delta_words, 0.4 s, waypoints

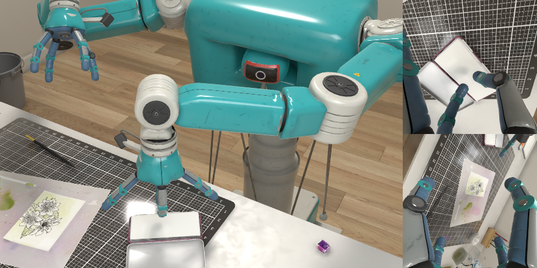R -283 457 852, 4 76 -65, -67 -46 -58, 124, tips 0 -69 124, 68 0 123, 0 68 123, -68 0 123. L -81 599 607, -4 100 -5, -16 5 99, 14, tips 0 15 123, 96 0 109, 0 -12 123, -96 0 109. Camera 662, -1 59 81, 100 1 0

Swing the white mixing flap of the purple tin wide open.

R right 0 open 1i500500500m500500500r500500500 L left 3 down 7 away 15 tipaway 3 cw 5 tipright 2 close 14t500481490i497500502m500525484r503500503
